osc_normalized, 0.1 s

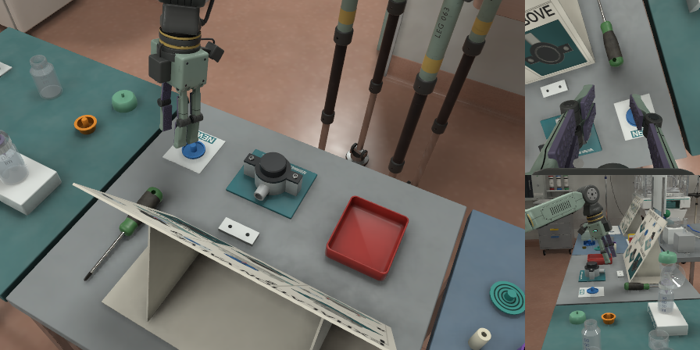R 791 35 141, 27 11 -96, 3 -99 -10, 46. Camera 1087 562 734, -44 -46 -77, -74 68 2

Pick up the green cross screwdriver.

[0.107, -0.003, -0.080, -0.030, -0.013, 0.130, 0.24]
